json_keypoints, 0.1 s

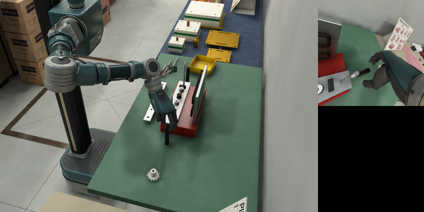R 541 -308 120, 3 -1 -100, 73 -69 3, 62, tips 15 8 124, 24 84 126, 6 84 126, -10 40 63, -22 40 56. Base. Camera 733 -1131 918, -20 74 -65, 96 27 1
{"arm": {"points": [537.3, -306.6, 240.4, 511.4, -280.2, 119.1, 570.8, -336.4, 121.8], "thumb": [15.1, 7.6, 124.5], "index": [23.6, 84.5, 125.8], "middle": [6.4, 84.3, 125.7], "ring": [-9.9, 40.4, 62.8], "little": [-21.9, 40.0, 56.4]}, "base": [0.0, 0.0, 0.000]}

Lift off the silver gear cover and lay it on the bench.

{"arm": {"points": [526.1, -290.6, 264.5, 509.8, -252.6, 143.9, 560.1, -323.1, 145.9], "thumb": [15.3, 5.3, 124.3], "index": [23.3, 87.1, 125.8], "middle": [6.4, 87.2, 125.7], "ring": [-9.9, 40.4, 64.8], "little": [-21.6, 39.9, 57.8]}}
